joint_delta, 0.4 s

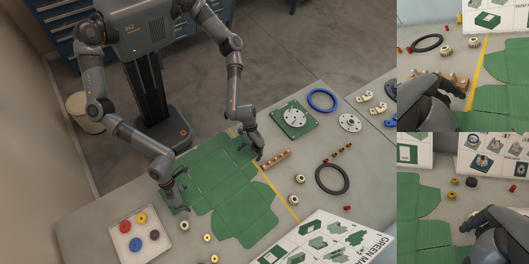R joints 42 30 -40 64 32 -54 72, 740 -206 909, 6 39 -92, 86 -49 -15, 54, tips 17 -1 125, 28 95 127, 6 44 74, -13 40 66. L joints 46 36 -57 70 32 -52 93, 725 168 899, 10 -38 -92, -82 -55 14, 59, tips 17 5 123, 28 -97 125, 6 -44 75, -13 -41 67. Torso joints 761. Base. Camera 929 -283 1892, -39 27 -88, 55 83 2

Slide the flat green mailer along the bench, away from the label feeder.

R500476490445491543495497t500503500i500497499m500500500r500500500 L494482494465489525501500t500500500i500500500m500500500r500500500 B500500500
